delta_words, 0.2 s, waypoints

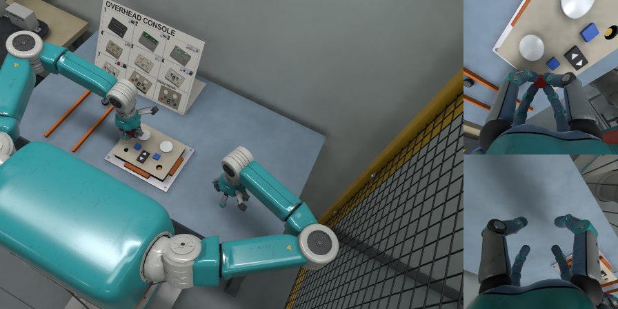R 115 1056 459, 0 100 0, -89 0 46, 59, tips 0 -36 123, 37 0 123, 0 36 123, -36 0 123. L -223 1072 675, 0 100 1, 89 1 -46, 15, tips 0 14 123, 15 0 123, 0 -15 123, -14 0 123. Base. Camera 1166, 10 86 49, 99 -12 0

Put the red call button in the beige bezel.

R right 0 tipaway 0 open 1t500500500i500500500m500500500r500500500 L left 21 down 30 near 33 tipnear 1 close 15t500487494i482500490m500518490r519500490 B500500500
